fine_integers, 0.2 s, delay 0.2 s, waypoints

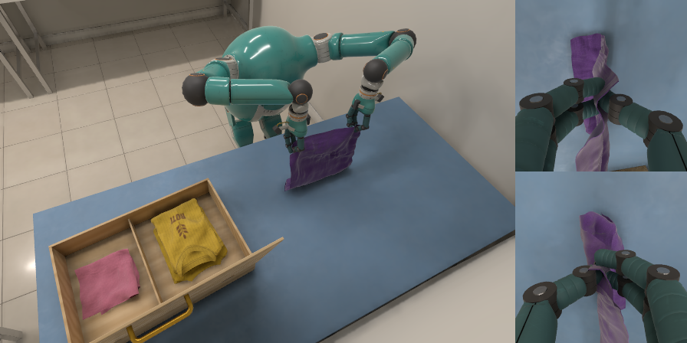R 491 -141 233, 13 2 -99, -99 2 -13, 0, tips 0 0 141, 12 2 143, -12 4 145. L 500 122 233, 14 -4 -99, 99 -3 14, 0, tips 0 3 142, 12 -4 143, -12 -5 144. Base. Camera 1003 -588 1030, -49 30 -82, 45 89 5
49138,-14081,23272,-21241,21695,-1181,0,0,-8,14138,1151,199,14331,-1151,429,14511,49984,12220,23335,21708,20927,1048,0,0,275,14175,1151,-417,14346,-1151,-492,14393,0,0,0

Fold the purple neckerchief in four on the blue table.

45055,-13908,28002,-21122,21562,-1511,0,0,1986,12714,1152,-1383,13449,-1151,-1415,13377,45879,12331,28069,21636,20846,1261,0,0,-1622,12915,1152,1200,13487,-1152,1116,13509,7,29,1
